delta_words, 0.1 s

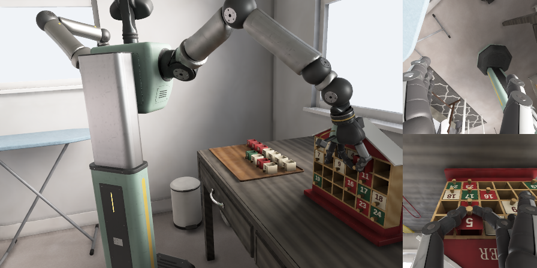R 434 309 764, 32 94 7, -31 3 95, 7, tips 0 -14 144, 23 87 141, 0 11 146, -23 77 145. L -557 106 1669, 0 100 0, 91 0 -41, 126, tips 0 76 145, 23 -74 147, 0 -74 147, -23 -74 147. Base. Camera 1303, -1 24 97, 100 5 0

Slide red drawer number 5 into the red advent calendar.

R right 8 up 1 away 1 tipaway 3 ccw 3 tipright 6 open 1t500499500i500500500m500501500r500500500 L left 1 near 1 B500500500
